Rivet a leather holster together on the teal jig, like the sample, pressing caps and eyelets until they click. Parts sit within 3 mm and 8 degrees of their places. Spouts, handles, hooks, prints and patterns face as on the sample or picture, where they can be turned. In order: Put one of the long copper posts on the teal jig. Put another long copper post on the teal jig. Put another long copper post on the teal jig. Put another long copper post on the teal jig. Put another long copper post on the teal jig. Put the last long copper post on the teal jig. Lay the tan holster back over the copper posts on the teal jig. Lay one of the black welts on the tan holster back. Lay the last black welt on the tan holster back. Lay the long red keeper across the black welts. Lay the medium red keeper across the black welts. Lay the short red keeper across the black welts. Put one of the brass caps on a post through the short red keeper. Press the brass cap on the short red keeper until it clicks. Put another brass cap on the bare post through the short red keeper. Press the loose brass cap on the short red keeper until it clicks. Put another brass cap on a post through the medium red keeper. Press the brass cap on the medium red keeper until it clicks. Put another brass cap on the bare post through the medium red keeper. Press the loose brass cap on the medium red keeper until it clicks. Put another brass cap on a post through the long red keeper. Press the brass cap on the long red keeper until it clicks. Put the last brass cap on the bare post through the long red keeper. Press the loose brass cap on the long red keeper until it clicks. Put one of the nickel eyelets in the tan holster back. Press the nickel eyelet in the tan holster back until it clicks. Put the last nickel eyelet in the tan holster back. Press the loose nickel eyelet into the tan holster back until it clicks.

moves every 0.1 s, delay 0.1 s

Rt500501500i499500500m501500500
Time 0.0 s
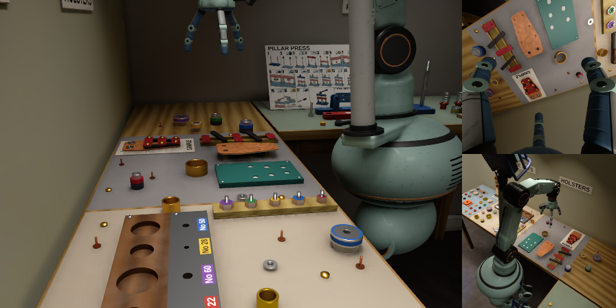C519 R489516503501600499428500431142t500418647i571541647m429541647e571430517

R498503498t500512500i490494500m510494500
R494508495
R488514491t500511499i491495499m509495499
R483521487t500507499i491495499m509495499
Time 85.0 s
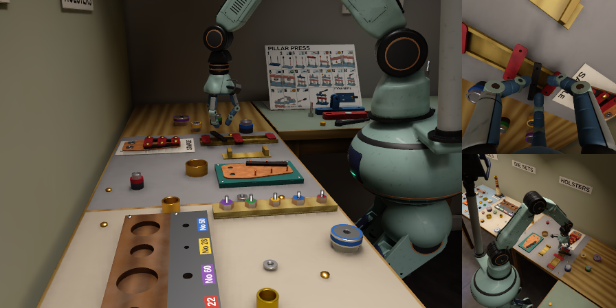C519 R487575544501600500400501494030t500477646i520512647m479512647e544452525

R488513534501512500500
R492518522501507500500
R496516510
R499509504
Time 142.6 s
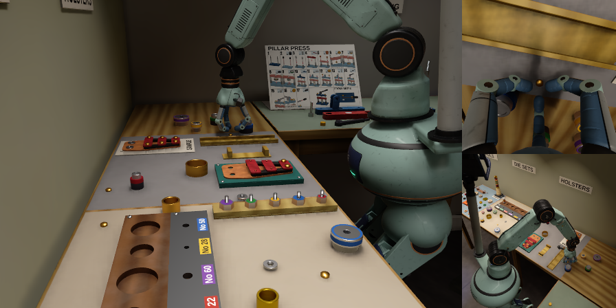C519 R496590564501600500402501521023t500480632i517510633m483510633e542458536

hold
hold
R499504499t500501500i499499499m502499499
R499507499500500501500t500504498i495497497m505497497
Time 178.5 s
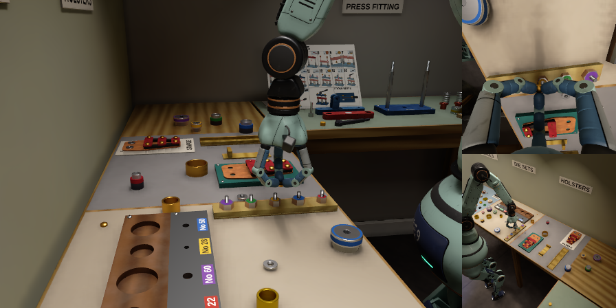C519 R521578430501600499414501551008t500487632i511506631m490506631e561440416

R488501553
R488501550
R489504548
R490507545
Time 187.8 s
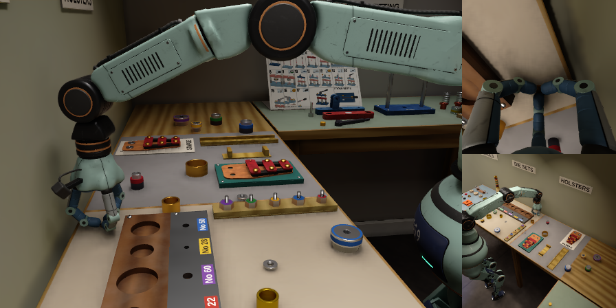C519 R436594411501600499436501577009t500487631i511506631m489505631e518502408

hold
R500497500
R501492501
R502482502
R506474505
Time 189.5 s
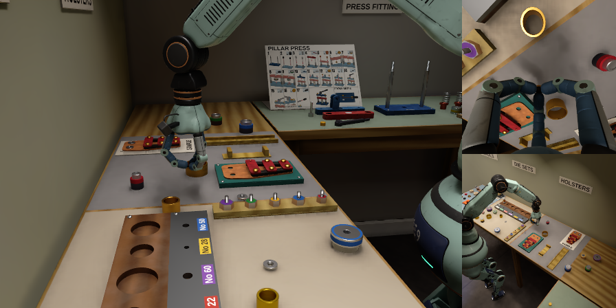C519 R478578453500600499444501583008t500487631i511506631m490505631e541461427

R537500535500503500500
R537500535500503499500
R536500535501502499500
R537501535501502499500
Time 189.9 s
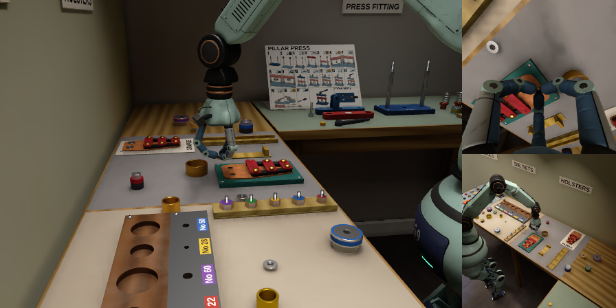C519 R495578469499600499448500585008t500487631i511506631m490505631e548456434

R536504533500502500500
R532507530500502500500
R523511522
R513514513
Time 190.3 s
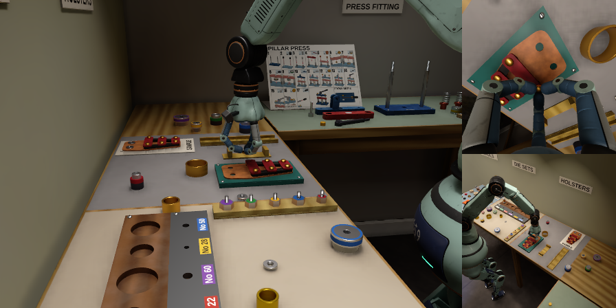C519 R508581481499600499450500587008t500487631i511506631m490505631e553456441

R506511506
R502506502
R500502500t500506497i490496493m510497494
R499501499
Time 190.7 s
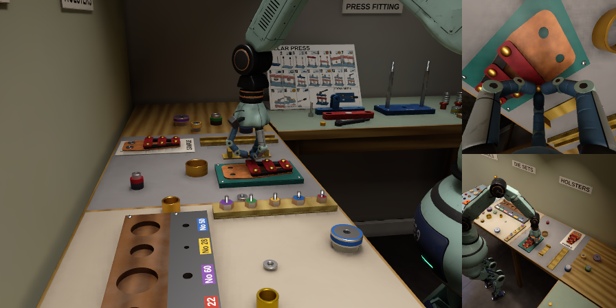C519 R509585483499600499450500587008t500487631i511506631m490506631e552458443

hold
hold
hold
R501502500500501500500
R501503500
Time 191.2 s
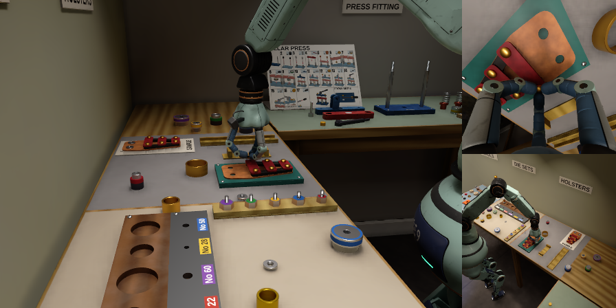C519 R509585483500600500451500587008t500488631i511507631m490506631e552458443

R501503499
R501503499
R500503500
Rt500504498i492496495m508497495
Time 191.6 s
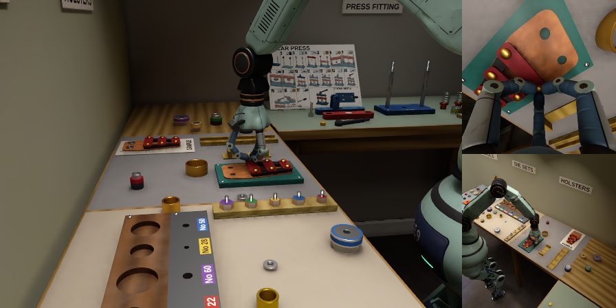C519 R510586483500600499451500587008t500488631i511507631m490506631e552458443

Rt500501499i497499498m503499498
Rt500499500i501501500m499501500
Rt500497500i503502500m497502500
Rt500496500m496502500
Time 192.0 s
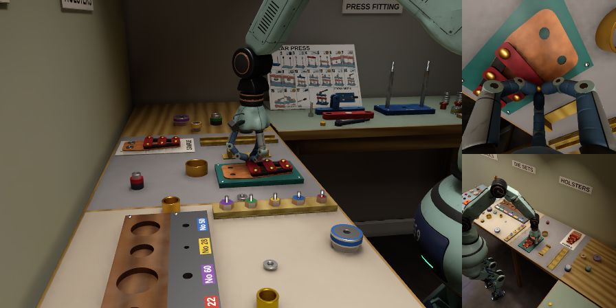C519 R510587483500600500451500587010t500487631i511507631m489507631e552458443

hold
Rt500497501i502501501m497501501
Ri502501501m498501501
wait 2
R500495500500500499500
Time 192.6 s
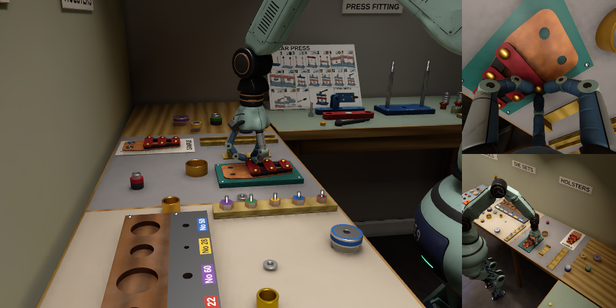C519 R510587483500600500451500587019t500482632i515509632m485508632e552458443

R500491500t500505500i496497500m504498500
R500492499
R500496499t500505500
Rt500504500i496498500m504498500
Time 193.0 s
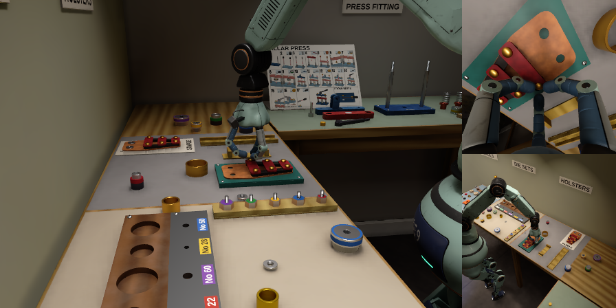C519 R510584483500600500451501587012t500486632i512507632m488507632e552457442

R500501501t500504500i496498500m504498500
R500503501t500504500i496498500m504498500
R500503500t500504500i496498500m504498500
R500504500t500505500i496498500m504498500
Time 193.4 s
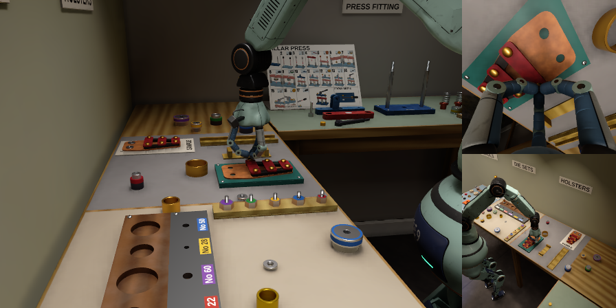C519 R510584483500600499451501587002t500491632i508505632m492505632e552457442

R500505500i496497500m504498500
R500507500t500501499i498498499m502499499
R500511499t500508495i490493492m510494492
R500513499t500514489i482489483m518489483
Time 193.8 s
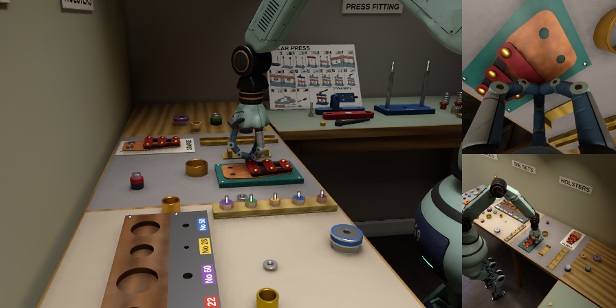C519 R510585483500600500451500587000t500493632i507504633m493504633e552458443

R500516500t500518487i478487479m522487479
R500515500t500515489i480488481m521488481
R500514500i480488482m520488482
R500506499t500508494i487491489m514492489
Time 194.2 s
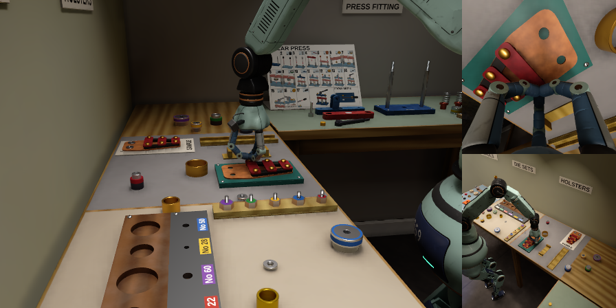C519 R509586483500600500451500587000t500495630i505504630m494504630e551459443

R500499499t500495500i501499498m500500498
R500494500t500486503i511505502m490506502
R500491500t500486503i512506502m489507502
hold
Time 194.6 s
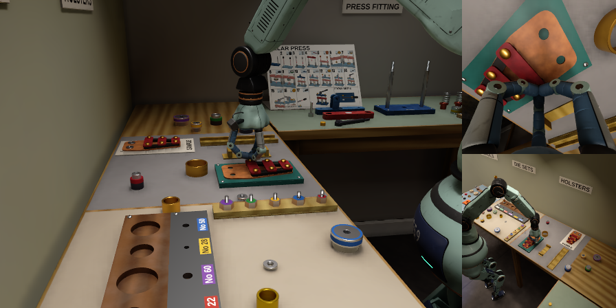C519 R509584483500600500451501587008t500487631i510505631m490506631e552457442

R500498500
Rt500499500
hold
R500499500t500496500i504503500m496502500
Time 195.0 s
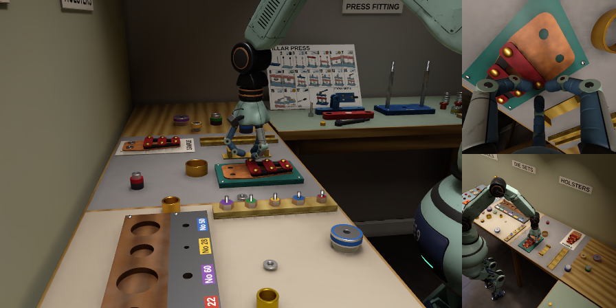C519 R509583483500600500451501587024t500480633i517510632m483510633e552457442

R500495498
R499490493500499500500t500496500
R497489480500495500500
R495491467500490500500
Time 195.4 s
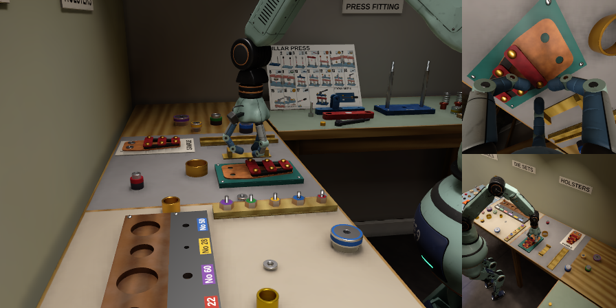C519 R509580479500600500448500586032t500476633i521512632m479512633e554454439

R493495456500485500500
R492498452500483500500
R493501451500483500500
R493504452500482500500
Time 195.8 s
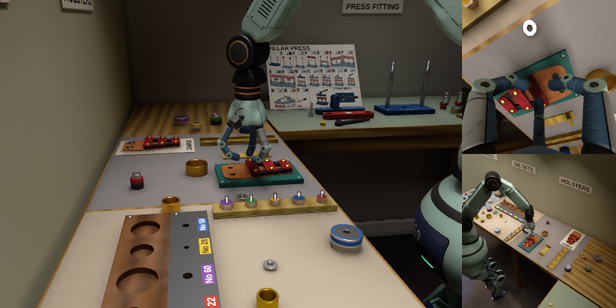C519 R506579458500600500429500570033t500475633i521512632m479512633e553449428

R493513457499483500500
R494522462499484500500
R496525476499489500500
R498521489499494500500
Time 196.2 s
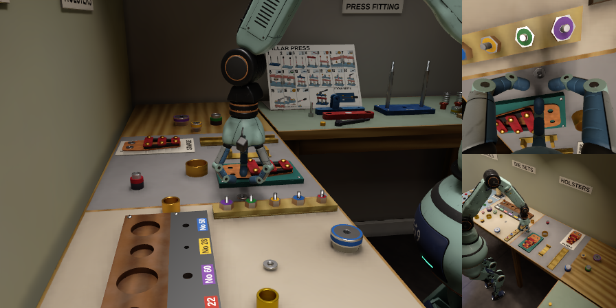C519 R504587442500600500415500553033t500475633i521512632m479512633e548452423

R500514497
R500506500
R500502501
hold
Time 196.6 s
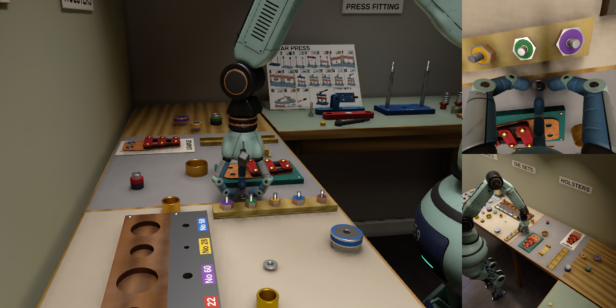C519 R504591442500600500414500551033t500475633i521512632m479512633e546454423

R500500500
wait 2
R500503500t500504500i497498500m503498500
R500505500t500503499i497498499m503498499
R500507500t500503500i497498500m503498500
R500507500t500502499i498498499m503498499
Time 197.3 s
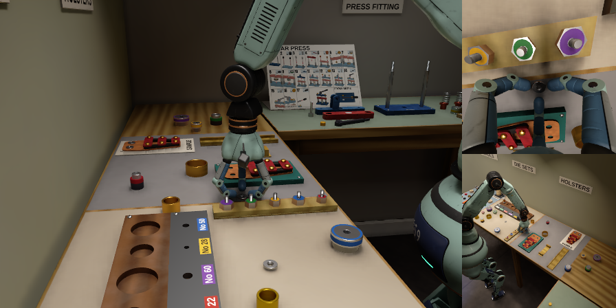C519 R504592442500600500414500551027t500478632i519511632m481511632e545455424

R500505500t500499500i500500501m500500501
R500502500t500502499i497498498m503498498
R500501500t500500501i500500501m499501501
Rt500504500i496498500m504498500
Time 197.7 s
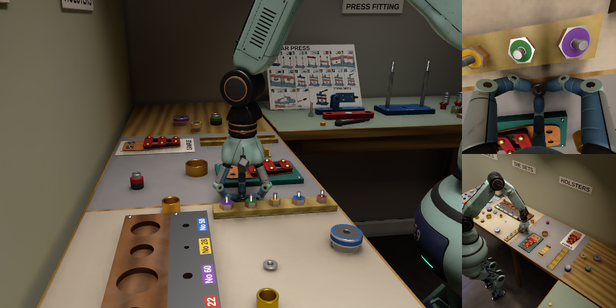C519 R504594442500600500414500551023t500479632i517510632m483510632e544456424

Rt500504501i497498501
Rt500504500i496498500m504498500
Rt500500499i499499499m501499499
Rt500502497i495497496m505497496
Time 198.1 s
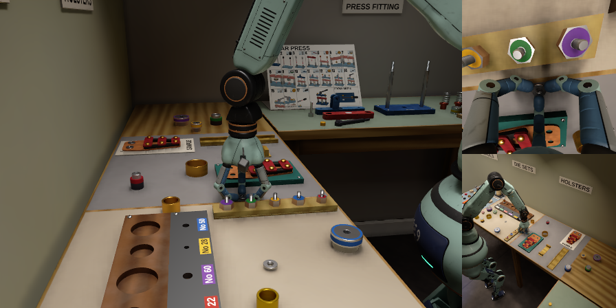C519 R504594442500600500414500551019t500482633i515509633m485509633e544456424

Rt500505496i492496494m508495494
Rt500506496i492496494m508495494
Ri493496496
Rt500502500i497498499m503498499
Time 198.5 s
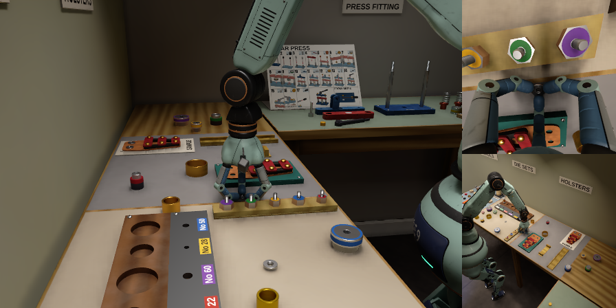C519 R504594442500600500414500551016t500482631i513508631m487509631e544456424

Rt500501500i499499500m501498500
hold
R500501500
R500498500
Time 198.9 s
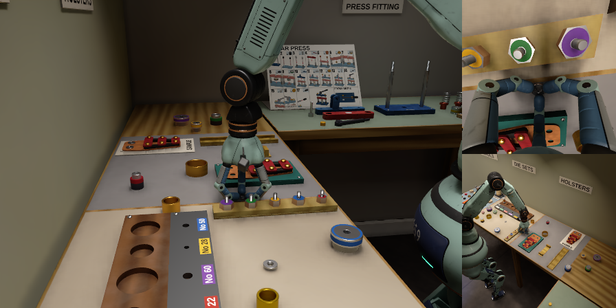C519 R504594442500600500414500551017t500482631i514508631m486508631e544456424

R500493500
R500485501501501500500
R499479504501503500500
R497472512500507500500
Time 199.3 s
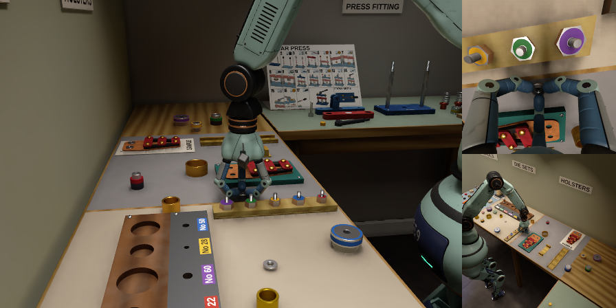C519 R504589442500600500415500552017t500482632i514508631m486508632e548452423

R496470523499509500500
R493478534500510500500
R491492541500509500500t500502499m502497498
R491506541500509500500
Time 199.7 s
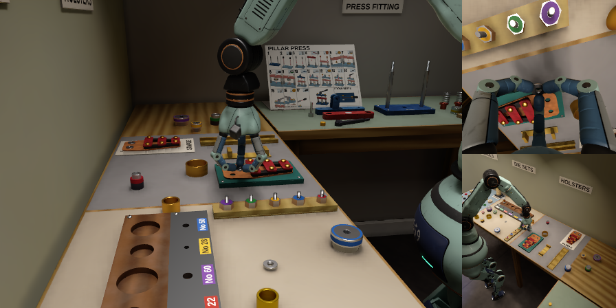C519 R501578453500600500422500563017t500482632i514508631m486508632e551451428

R493516535500509500500
R496519521501506500500
R498518509501503500500
R499512503
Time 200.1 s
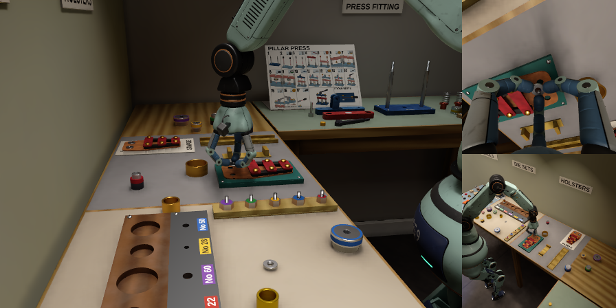C519 R498585466500600500430500571017t500482632i514508631m486508632e547458434

R500506500
R500503500
hold
hold
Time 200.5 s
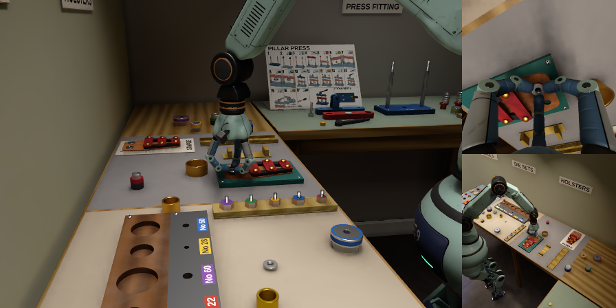C519 R498588466500600500430500571017t500482632i514508631m486508632e546459435

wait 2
R500502500
R500504500
R500504500
R500503500
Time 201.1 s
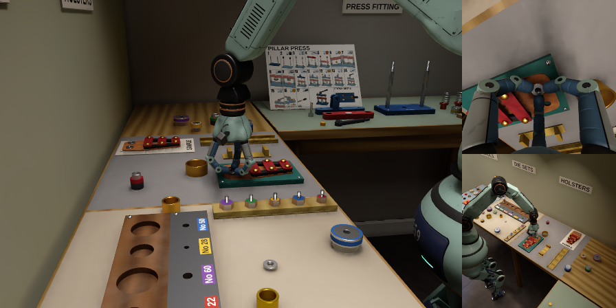C519 R498589466500600500430500571017t500482632i514508631m486508632e545460435

R500503500
Rm501498499
Rt500501500i500499500m500499500
Rt500499500i501501500m499501500
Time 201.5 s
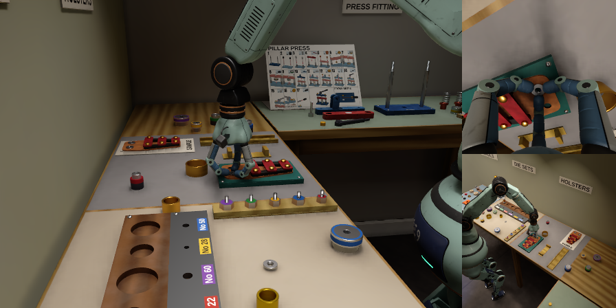C519 R498590466500600500430500571016t500482631i514508631m486508631e545460435

Rt500496500i503502500m497502500
Rt500495500i504502500m496503500
Rm497502500
Rt500499501i503502501m497502501
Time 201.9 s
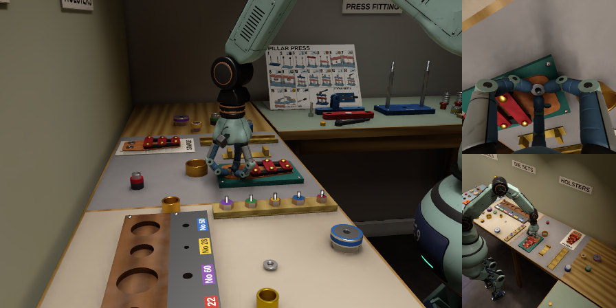C519 R498590466500600500430500571024t500478632i516509631m483510631e545460435

hold
Rt500500501i502501501
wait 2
R500497499499500500500
R500493499t500505500i496498500m504498500
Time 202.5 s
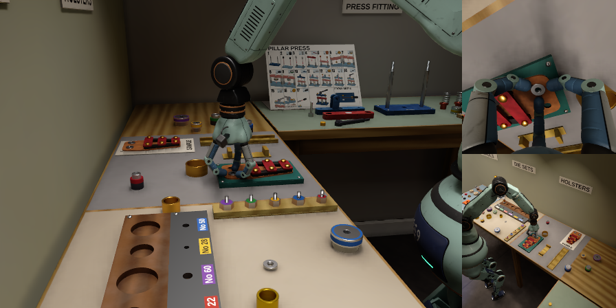C519 R498590466500600500430500571028t500478633i519511632m481511632e545460435

R500494500
R500497500t500505500i496498500m504498500
R500498500t500504500i496498500m504498500
Rt500503500i496498500m504498500
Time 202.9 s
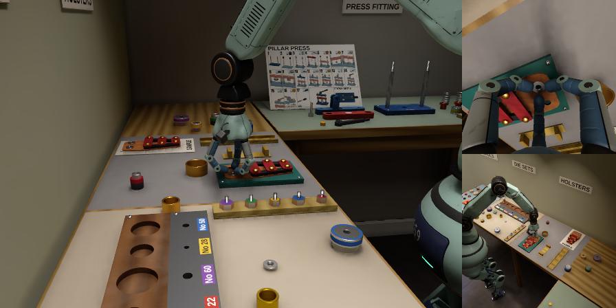C519 R498587466500600499430501571019t500483633i515509632m485509632e546459435

R500501500t500504500i496498500m504497500
R500502500t500504500i496498500m504497500
R500503500t500504500i496498500m504497500
R500504500t500504500i496497500m504498500
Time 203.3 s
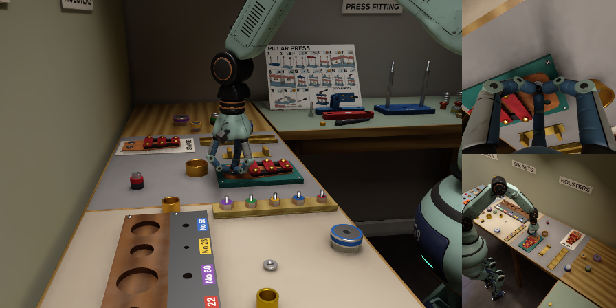C519 R498588466500600499430501571009t500488633i511506633m489506633e546459435

R500504500t500504500i496497500m504498500
R500505500t500505500i496497500m504498500
R500508500t500505500i496498500m504498500
R500511499t500501500i499500500m501500500
